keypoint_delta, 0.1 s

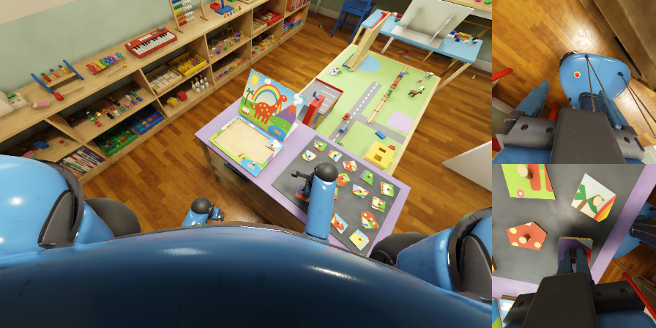R 280 747 236, 0 100 0, -26 0 -97, 12. L -169 854 141, 0 100 0, 99 0 -11, 94. Base. Camera 1580, 0 89 46, 100 0 0

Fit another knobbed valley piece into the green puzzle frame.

R491488512494501490506500512 L500500500 B500500500
